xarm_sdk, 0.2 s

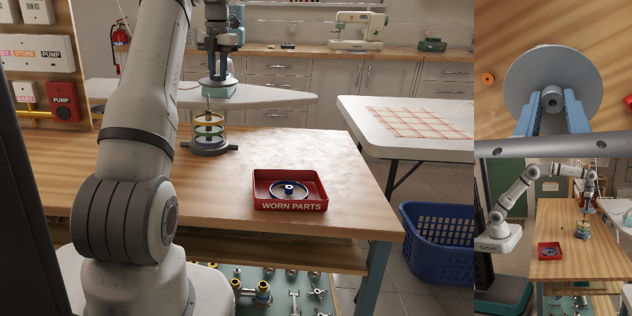R 688 115 234, 1 0 -100, -20 -98 0, 25. Base. Camera -239 -246 431, 86 28 -43, 31 -95 2
arm.set_servo_cartesian([688.4, 115.4, 234.4, 180.0, -0.3, -11.3])
arm.set_gripper_position(196)
base.move(0.0, 0.0, 0.0)

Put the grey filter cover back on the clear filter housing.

arm.set_servo_cartesian([670.3, 139.8, 219.1, 180.0, -0.3, -9.8])
arm.set_gripper_position(2)
